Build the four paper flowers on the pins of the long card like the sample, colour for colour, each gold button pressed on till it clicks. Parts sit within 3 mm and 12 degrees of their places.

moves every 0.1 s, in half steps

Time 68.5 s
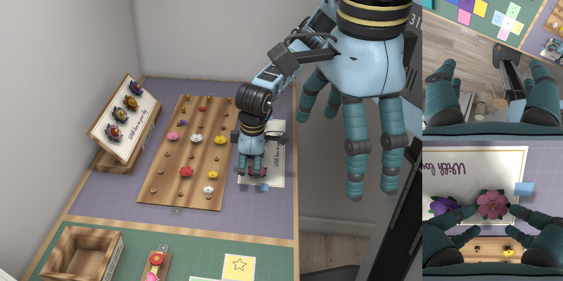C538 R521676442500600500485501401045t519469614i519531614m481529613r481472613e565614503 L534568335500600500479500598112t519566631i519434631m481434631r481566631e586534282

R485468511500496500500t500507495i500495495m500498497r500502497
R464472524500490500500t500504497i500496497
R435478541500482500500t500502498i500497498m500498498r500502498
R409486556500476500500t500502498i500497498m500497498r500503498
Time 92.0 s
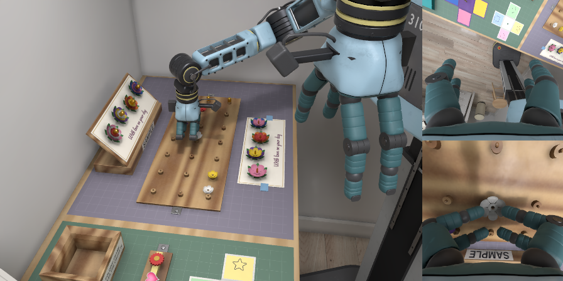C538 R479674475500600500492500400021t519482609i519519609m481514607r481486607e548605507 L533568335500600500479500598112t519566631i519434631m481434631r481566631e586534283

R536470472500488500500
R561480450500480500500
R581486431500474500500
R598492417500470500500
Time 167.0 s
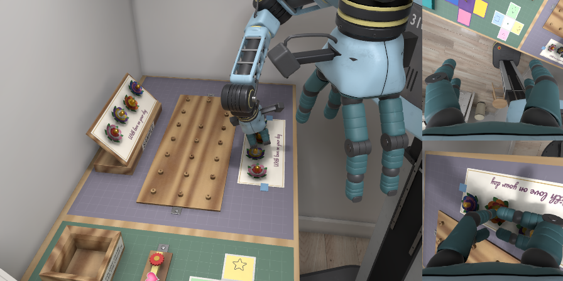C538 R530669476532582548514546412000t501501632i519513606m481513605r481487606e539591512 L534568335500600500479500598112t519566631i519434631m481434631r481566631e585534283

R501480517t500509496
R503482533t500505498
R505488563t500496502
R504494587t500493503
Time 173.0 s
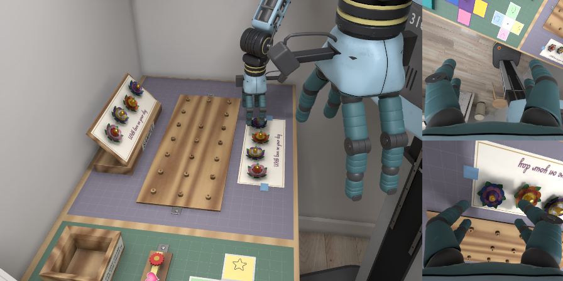C538 R526666494500600499506499400073t519457631i519546631m481546631r481455631e563552527 L534568335500600500479500598112t519566631i519434631m481434631r481566631e586534282

R502504499t500512500i500488500m500488500r500513500
R502504499t500512500i500488500m500488500r500512500
R502506499t500512500i500488500m500488500r500512500
Rt500512500i500488500m500488500r500512500
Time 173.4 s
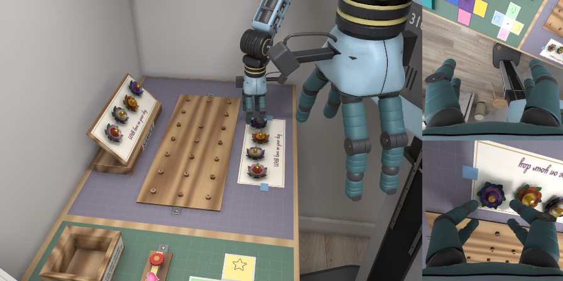C538 R526667494500600499506499400044t519472631i519533631m481533631r481469631e563553527 L534568335500600500479500598112t519566631i519434631m481434631r481566631e586534282

R503506501t500508500i500488500m500488500r500512500
Rt500505500i500489500m500489500r500507500
R502506499t500503500i500495500m500495500r500505500
R502506499t500501500r500501500
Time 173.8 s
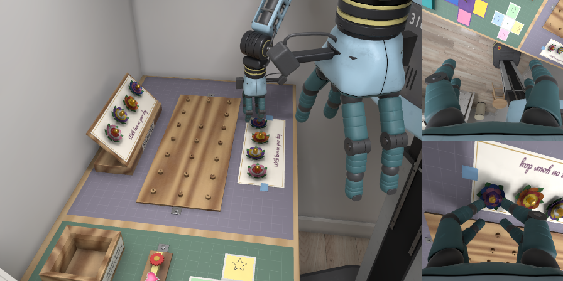C538 R526668494500600499506499400024t519481631i519520631m481520631r481479631e562554527 L534568335500600500479500598112t519566631i519434631m481434631r481566631e586534282

R502508499t500505499i500494498m500494498r500507498
R502510499t500501500i500499500m500499500r500501500
R502514499t500503499i500494499m500494499r500505499
R502514499t500499501i500500501m500500501r500500501
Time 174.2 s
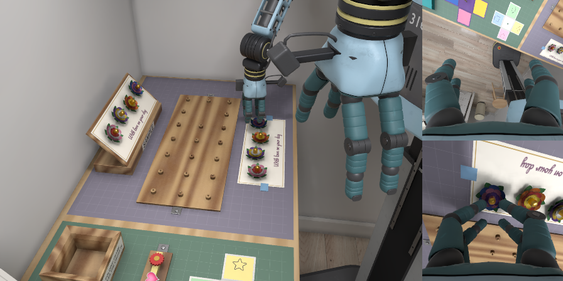C538 R526670494500600499506499400018t519483631i519518631m481518631r481482630e561555527 L534568335500600500479500598112t519566631i519434631m481434631r481566631e586534282

R502510499t500499500
R502506499
Ri500501500m500501500
hold
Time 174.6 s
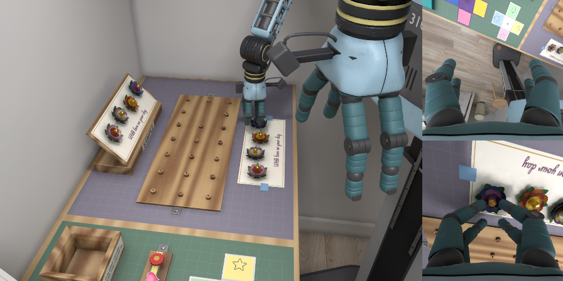C538 R526671494500600499506499400019t519482631i519518631m481518631r481482631e561556527 L534568335500600500479500598112t519566631i519434631m481434631r481566631e586534282

hold
Rt500504500i500495500m500495500r500505500
hold
Rt500504500i500495500m500495500r500505500
Rt500501500i500498499m500498499r500503499
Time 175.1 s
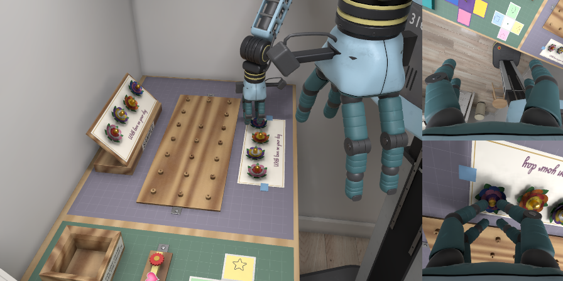C538 R526671494500600499506499400011t519486631i519514631m481513631r481486631e561556527 L534568335500600500479500598112t519566631i519434631m481434631r481566631e586534282

Rt500504499i500493498m500493498r500507498
Rt500501500i500497499m500497499r500503499
Rt500504499i500494498m500494498r500506498
hold
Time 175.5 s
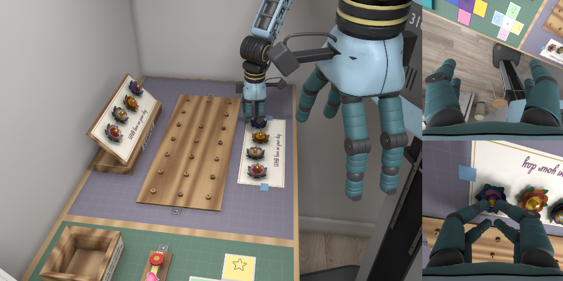C538 R526671494500600499506499400008t519487631i519511631m481509630r481491630e561556527 L534568335500600500479500598112t519566631i519434631m481434631r481566631e586534282

Ri500494498m500496499
R502496499r500503499
R502494499i500494498
R502492499t500504499
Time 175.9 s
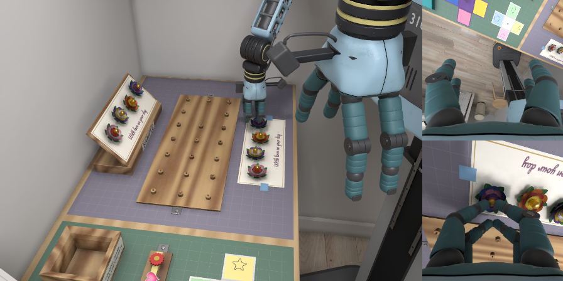C538 R526671494500600499506499400006t519488631i519510630m481507629r481493629e561556527 L534568335500600500479500598112t519566631i519434631m481434631r481566631e586534282

R502492499
Rm500497499
Ri500497499m500498499
Rt500501500i500499500m500499500r500501500
Rm500500501
Rt500499500i500501501m500501501r500500501
hold
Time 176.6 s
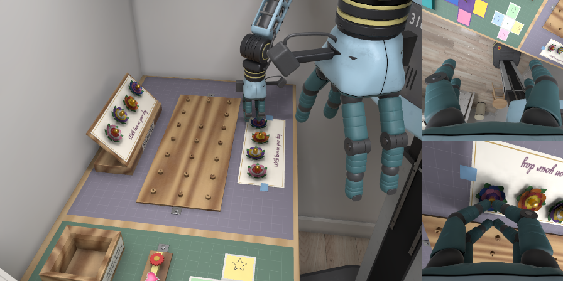C538 R526670494500600499506499400001t519490630i519507630m481508630r481493630e561555527 L534568335500600500479500598112t519566631i519434631m481434631r481566631e586534282

Rt500498500i500503501m500502500r500497501
R502496499t500495501i500507502m500507501r500493501
R502488499t500493501i500510502m500509501r500490501
R503482497i500509501m500508501
R502482484m500505500r500495500
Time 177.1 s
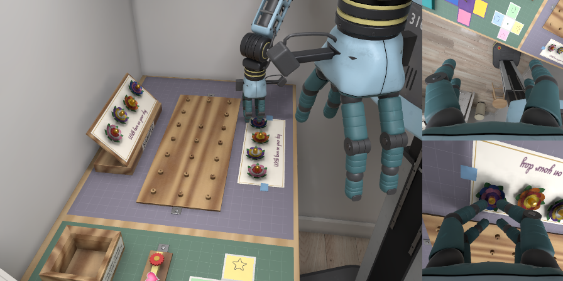C538 R526669494500600499506499400015t519484631i519515631m481515631r481484631e562554527 L534568335500600500479500598112t519566631i519434631m481434631r481566631e586534282

R502486464
R501492435t500499500
R500496413
R500498413
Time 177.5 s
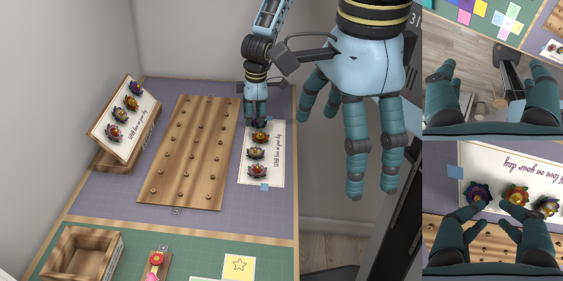C538 R526667488500600500506500400019t519482631i519518631m481518631r481482631e560557527 L534568335500600500479500598112t519566631i519434631m481434631r481566631e586534283

R502502428
R500508454
R501514476
R501518493
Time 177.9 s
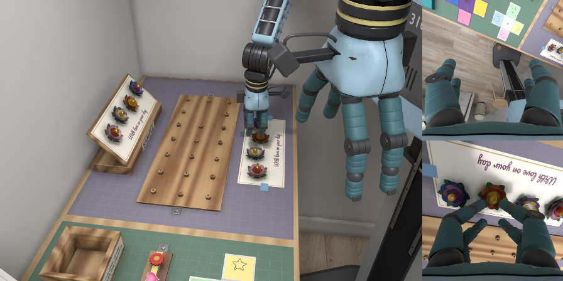C538 R526668476500600500506500400020t519482631i519518631m481518631r481482631e556564526 L534568335500600500479500598112t519566631i519434631m481434631r481566631e586534282

R504518498
R503514501
R502510499
hold
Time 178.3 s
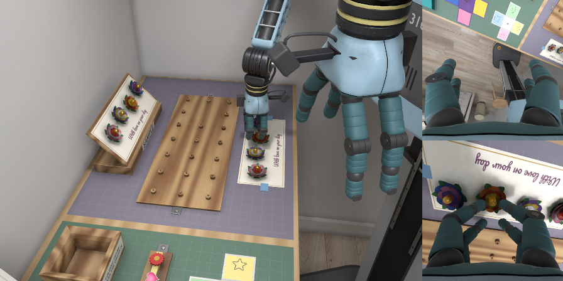C538 R526671476500600499506499400020t519482631i519518631m481518631r481482631e555566526 L534568335500600500479500598112t519566631i519434631m481434631r481566631e586534282

R502502499
hold
Rt500505500i500494500m500495500r500505500
hold
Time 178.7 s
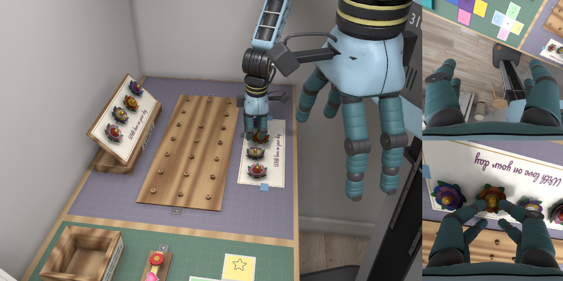C538 R526671476500600500506500400018t519483631i519517631m481517631r481483631e555566526 L534568335500600500479500598112t519566631i519434631m481434631r481566631e586534282

Rt500505500m500495500r500505500
Rt500503499i500495499m500496499r500505499
Rt500505498i500493497m500493497r500507497
R502498499i500493497
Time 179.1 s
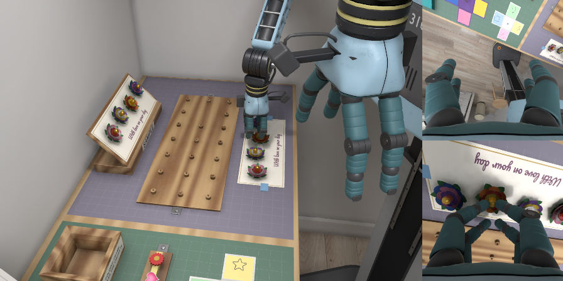C538 R526671476500600500506500400008t519488631i519512631m481510630r481491630e555566526 L534568335500600500479500598112t519566631i519434631m481434631r481566631e586534282

R502496499m500495498r500505498
R503492501t500504499
R503490501
Rr500501500
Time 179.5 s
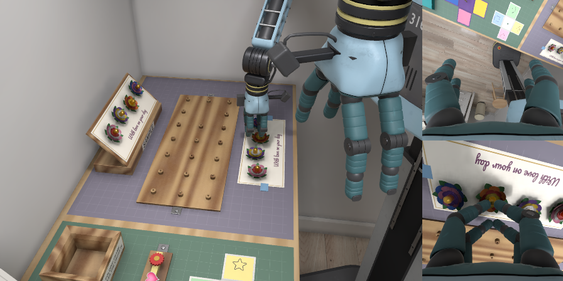C538 R526670476500600499506499400003t519490630i519509630m481507629r481493629e556565526 L534568335500600500479500598112t519566631i519434631m481434631r481566631e586534282

R502496499
Ri500497499m500498500r500502500
Rr500501500
Ri500499500m500499500
Ri500500501m500500501r500499500
Rt500499500i500501501m500501500
R502498499t500496501i500505501m500505501r500495501
R502492499t500492501i500510501m500509501r500491501
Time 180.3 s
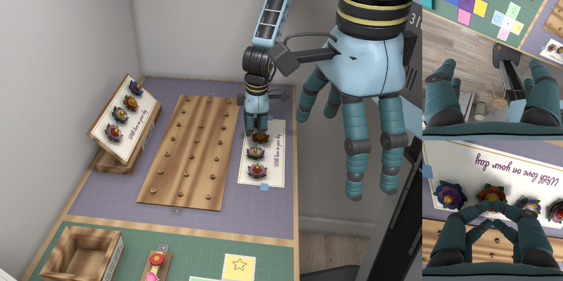C538 R526670476500600500506500400001t519490630i519507630m481509630r481491630e556565526 L534568335500600500479500598112t519566631i519434631m481434631r481566631e586534282

R502484499t500492501i500511501m500509501r500491501
R499480492r500493501
R494484476i500504501
R488490451
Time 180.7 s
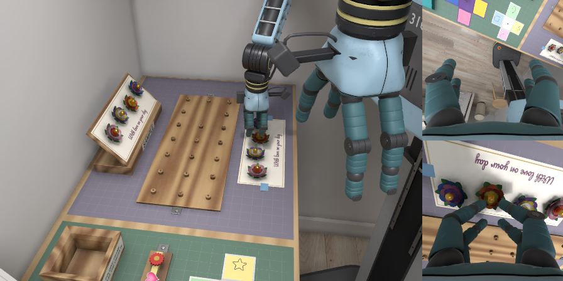C538 R526667475500600499506500400019t519482631i519517631m481517631r481483631e556564526 L534568335500600500479500598112t519566631i519434631m481434631r481566631e586534282

R481496423
R476498412
R477500421
R485504443e464544476
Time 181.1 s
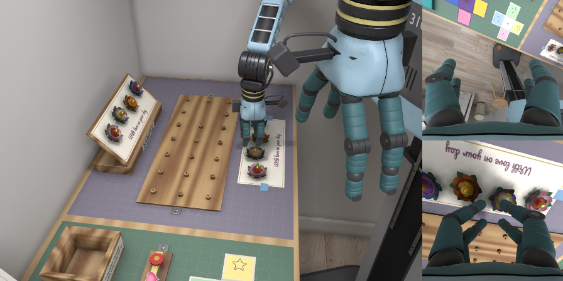C538 R522667464500600500506500400020t519482631i519518631m481517631r481482631e550574523 L534568335500600500479500598112t519566631i519434631m481434631r481566631e586534283

R493510468
R499516487
R503520497
R503516501
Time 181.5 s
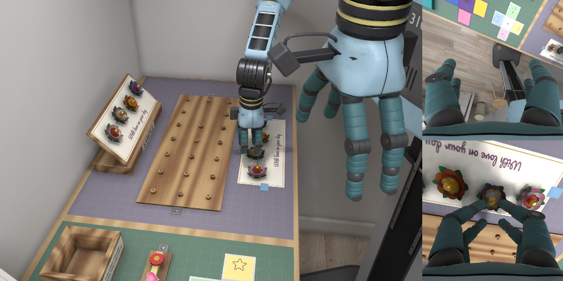C538 R521669459500600500506500400020t519482631i519518631m481518631r481482631e547578521 L534568335500600500479500598112t519566631i519434631m481434631r481566631e586534282

R503512501
hold
R502504499
hold
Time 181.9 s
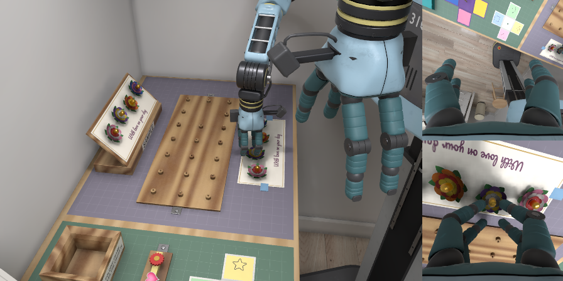C538 R521671459500600500506500400020t519482631i519518631m481518631r481482631e547579521 L534568335500600500479500598112t519566631i519434631m481434631r481566631e586534282

hold
Rt500505500i500495500m500496500r500505500
hold
Rt500505500i500495500m500496500r500505500
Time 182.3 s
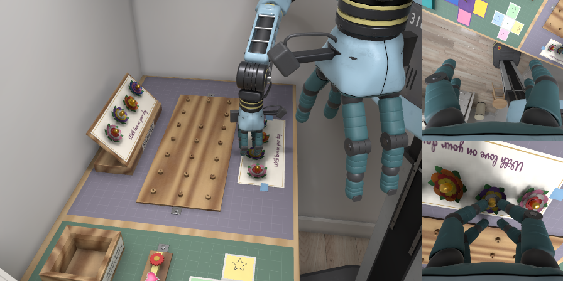C538 R521671459500600500506500400013t519486631i519515631m481515631r481485631e547579520 L534568335500600500479500598112t519566631i519434631m481434631r481566631e586534282

Rt500501499i500497499r500502499
Rt500504498i500493497m500494498r500506498
hold
Rt500504499
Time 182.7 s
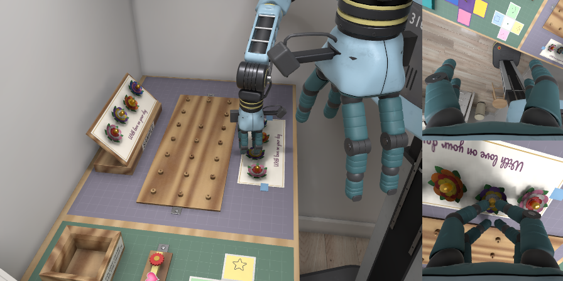C538 R521671459500600500506500400007t519488630i519511630m481510629r481491629e547579520 L534568335500600500479500598112t519566631i519434631m481434631r481566631e586534282

Ri500496499
hold
R502496499m500499500
R502494499i500495499r500501500
R502492499t500504499
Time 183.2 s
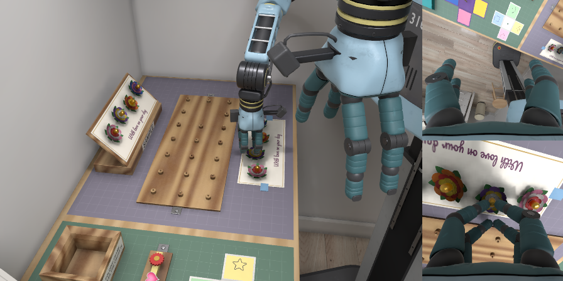C538 R521671459500600499506499400006t519488630i519510630m481508629r481492629e547579521 L534568335500600500479500598112t519566631i519434631m481434631r481566631e586534282

R502492499m500499500
Rr500502500
Rt500503499
Ri500497499m500498500
Ri500498499m500499500r500501500
Rt500500501i500499500m500500501r500499500
Ri500501500m500501500
R501498502t500497501i500503501m500503501r500497501
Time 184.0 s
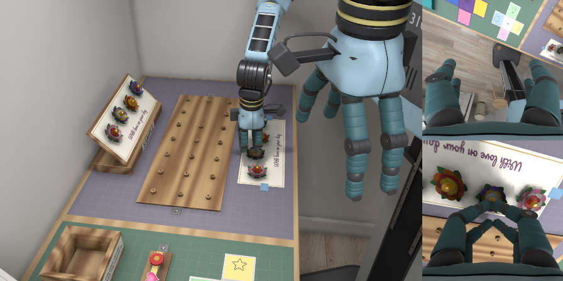C538 R521670459500600500506500400000t519491630i519507630m481508630r481492630e547578521 L534568335500600500479500598112t519566631i519434631m481434631r481566631e586534282

R501496502t500494501i500507501m500507501r500493501
R503488501t500491500i500510501m500509501r500490501
R503482497t500493500
R502482484t500496500
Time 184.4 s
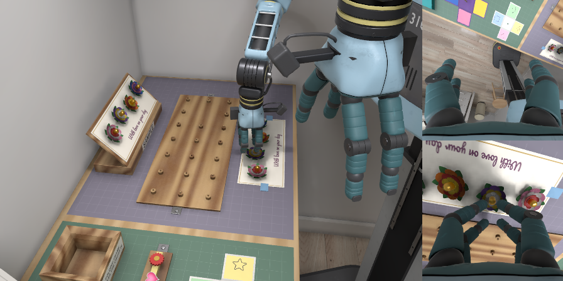C538 R521669459500600500506500400013t519484631i519514631m481515631r481486631e547577521 L534568335500600500479500598112t519566631i519434631m481434631r481566631e586534282

R500486465
R500492433
R499496411
R499500411
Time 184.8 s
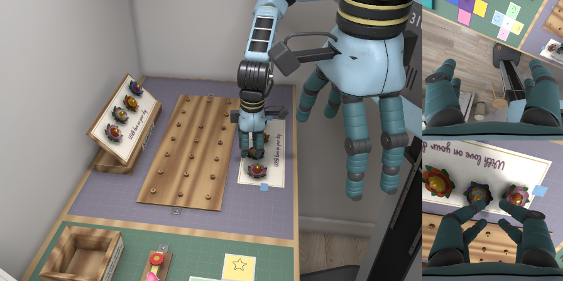C538 R521667450500600500506500400019t519482631i519518631m481518631r481482631e543583517 L534568335500600500479500598112t519566631i519434631m481434631r481566631e586534282

R500502428
R503508455
R504514479
R504518494
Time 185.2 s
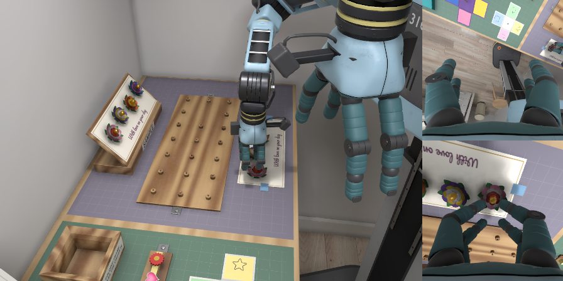C538 R521668441500600500506500400019t519482631i519518631m481518631r481482631e539590511 L534568334500600500479500598112t519566631i519434631m481434631r481566631e586534282

R502518499
R502514499
R500510500
hold
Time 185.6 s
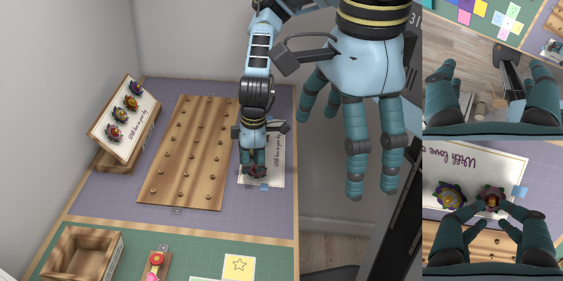C538 R521671441500600500506500400019t519482631i519518631m481518631r481482631e539591511 L534568335500600500479500598112t519566631i519434631m481434631r481566631e586534282

R503502501
Re493496499
R503500501t500504500i500496500m500495500r500504500
hold
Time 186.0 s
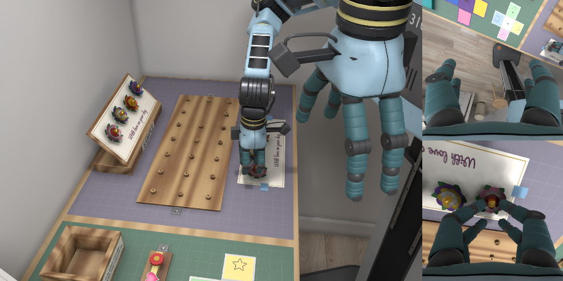C538 R521671441500600500506500400019t519482631i519518631m481518631r481482631e538591511 L534568335500600500479500598112t519566631i519434631m481434631r481566631e586534282

Rt500504500i500496500r500504500
Rt500501500i500499500m500499500r500501500
Rt500503499i500495498m500495498r500505498
Rt500502500i500498500m500498500r500502500
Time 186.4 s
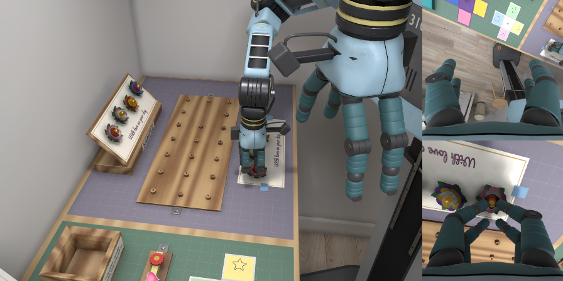C538 R521671441500600500506500400009t519487631i519512630m481512630r481488630e538591511 L534568335500600500479500598112t519566631i519434631m481434631r481566631e586534283

Rt500503499i500496499m500496499r500504499
Rt500503499i500496499m500496499r500504499
Rt500504498i500495498m500495498r500505498
R502496499t500503499
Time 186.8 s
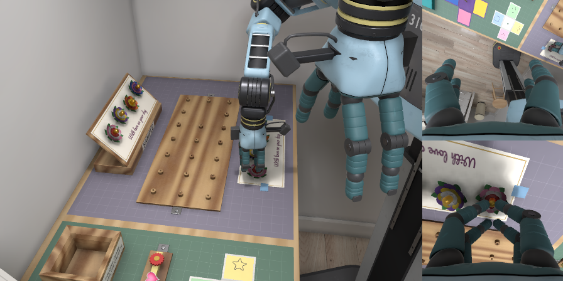C538 R521671441500600500506500400007t519488630i519511630m481507629r481492629e538591511 L534568335500600500479500598112t519566631i519434631m481434631r481566631e586534283

R502494499t500503499
R502492499r500501500
R502492499
hold
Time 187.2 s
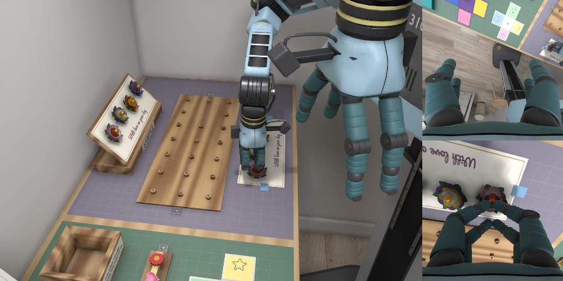C538 R521670441500600500506500400002t519490630i519508629m481507629r481492629e538590511 L534568335500600500479500598112t519566631i519434631m481434631r481566631e586534283

Ri500498500
Rt500501500
R501500502t500501500
Rt500497502i500505502m500504502r500496502
Rt500491501i500511502m500511502r500490502
R503498501t500491501
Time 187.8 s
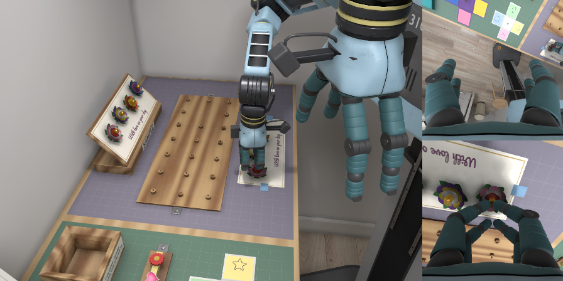C538 R521670441500600500506500400006t519488631i519511630m481510630r481489630e538590511 L534568335500600500479500598112t519566631i519434631m481434631r481566631e586534283

R502496499
R502488499
R502478499
R503464501
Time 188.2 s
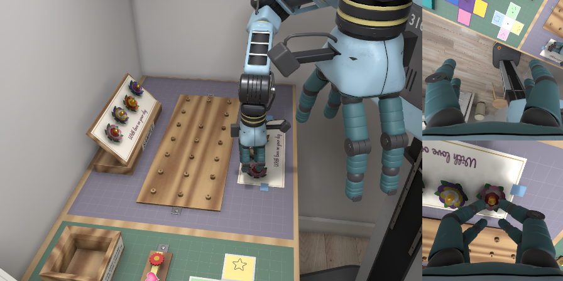C538 R521669440500600499506499400019t519482631i519517631m481518631r481482631e538590511 L534568335500600500479500598112t519566631i519434631m481434631r481566631e586534283

R502454504t500494500i500507500m500507500r500493500
R499454518t500482500i500519500m500518500r500482500
R495460535t500471500i500529500m500529500r500471500
R490460563t500465500i500536500m500536500r500464500
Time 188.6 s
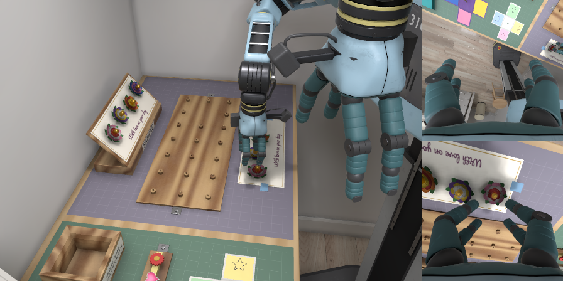C538 R520661443500600499506499400051t519465631i519533631m481532631r481468632e539586514 L534568335500600500479500598112t519566631i519434631m481434631r481566631e586534283

R485454587t500472500i500533499m500534499r500466499
R483448603t500481499i500523499m500523499r500477499
R482446605t500490499
R486454591
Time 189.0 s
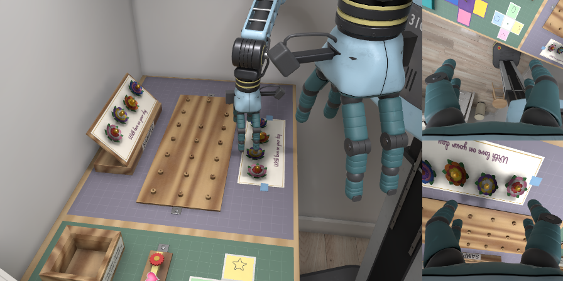C538 R518655456500600499506499400111t519437631i519563631m481564631r481436631e548572523 L534568335500600500479500598112t519566631i519434631m481434631r481566631e586534283

R488464570
R494478542
hold
hold
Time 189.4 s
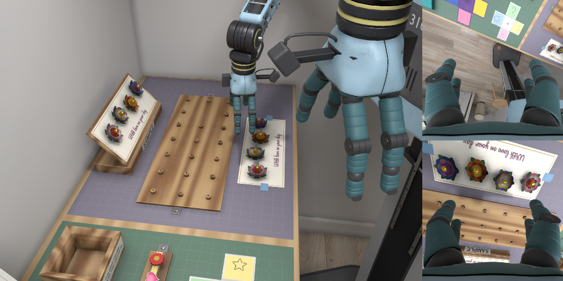C538 R516649467500600499506499400112t519434631i519566631m481566631r481434631e554564526 L534568335500600500479500598112t519566631i519434631m481434631r481566631e586534283

hold
hold
hold
hold
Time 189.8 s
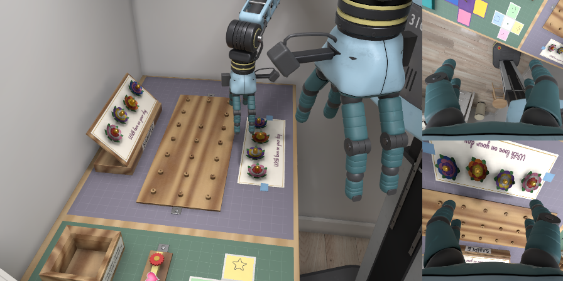C538 R516649467500600499506499400112t519434631i519566631m481566631r481434631e554564526 L534568335500600500479500598112t519566631i519434631m481434631r481566631e586534283

hold
hold
hold
hold
